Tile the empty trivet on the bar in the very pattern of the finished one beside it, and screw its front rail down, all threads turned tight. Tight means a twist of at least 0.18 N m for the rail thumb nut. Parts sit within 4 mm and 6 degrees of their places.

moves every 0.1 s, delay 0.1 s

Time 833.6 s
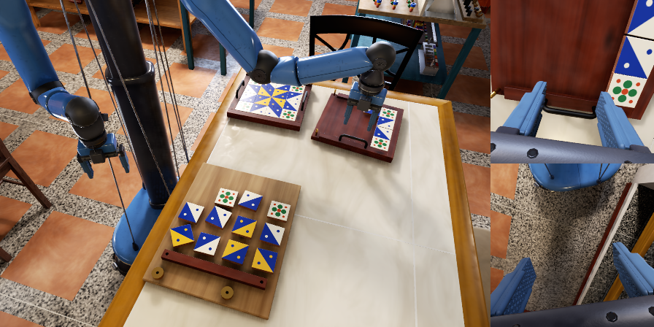C549 R397699410500600500597500522094e342665463 L585679444500600501591500460061e511643465

hold
hold
hold
hold
hold
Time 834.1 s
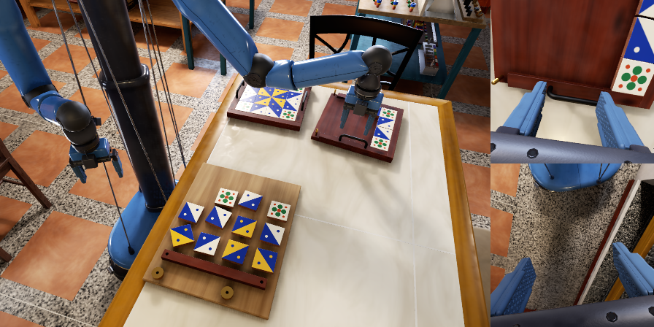C549 R396699409500600500597500522094e342665462 L584679443500600500591500460061e510643464

hold
hold
hold
hold
hold
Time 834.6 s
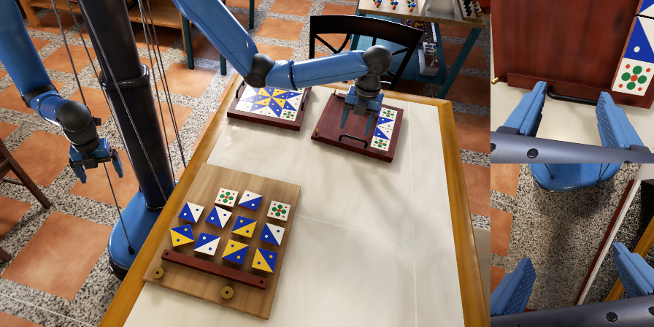C549 R395699408500600500597500522094e341665462 L583679442500600500591500460061e510643463

L494497496499497499500
L486494488499493497500
L477494479498489494500
L470495474496487492500
L466496472495485493500
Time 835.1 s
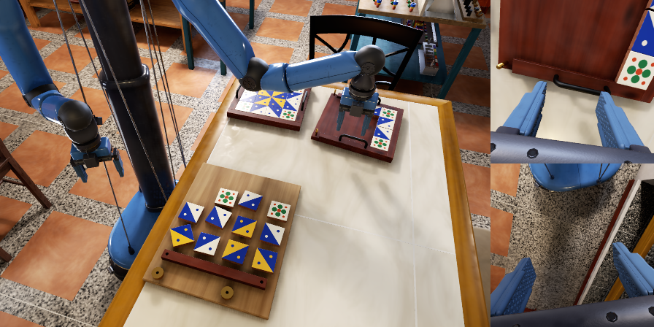C549 R396699408500600500597500522094e341665462 L577677436507600498596493471061e501649462

L465497471494485495500
L466499471494485497500
L466500471494485498500
L466500470494485499500
L466500470494485501500
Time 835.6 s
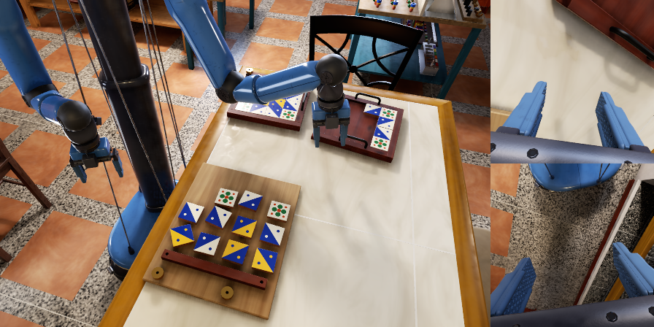C549 R395699408500600500597500522094e341665462 L560676421516598492599483498061e488656460

L466500470494486502500
L465500470495486502500
L465500470495485503500
L466500470494485504500
L466500471495486504500
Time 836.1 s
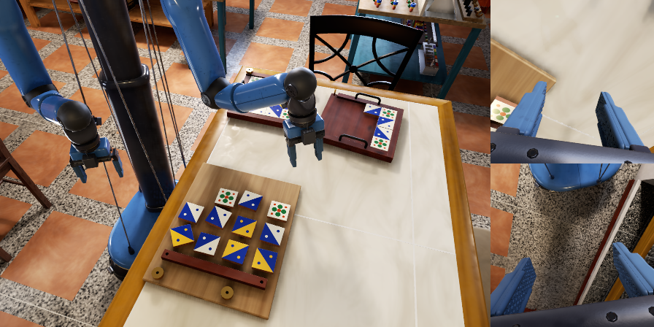C549 R395699408500600500597500522094e341665462 L539676403517598486595488530061e477659457

L466500471495486504500
L465500470495485505500
L465500470496485505500
L466499470497486505500
L466499470497486506500
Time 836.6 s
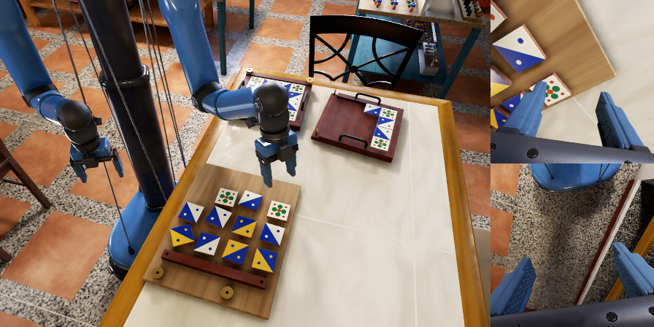C549 R395699408500600500597500522094e341665462 L520676386514597482583498556061e471659452

L466500470497485506500
L465500471498485506500
L466500471499485506500
L466502470501485506500
L466503470502485506500
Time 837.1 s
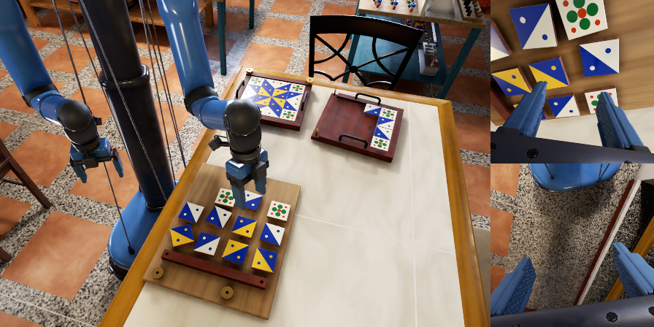C549 R395699408500600500597500522094e341665462 L503677371509598482566507575061e468657445

L466506471503485507500
L466509471506485506500
L468511472509485505500
L472513476508485504500
L478515482506486503500
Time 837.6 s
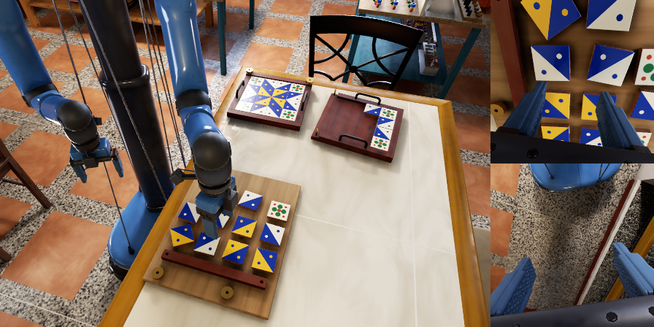C549 R395699408500600500597500522094e341665462 L483681353502600496538503592061e464648428

L486515489503490502500
L494512495501494501500
L498507499
hold
hold
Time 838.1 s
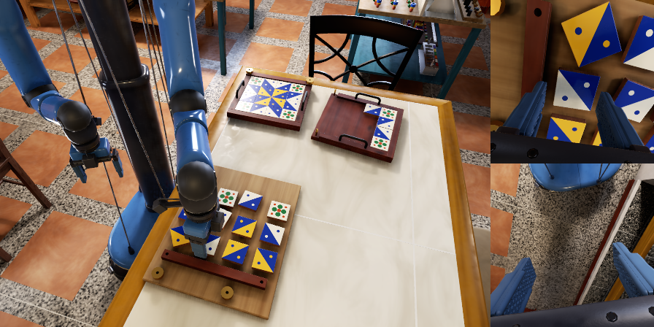C549 R395699408500600500597500522094e341665462 L478688349500600501526500597061e463646425

hold
hold
hold
L500499500
L500499499
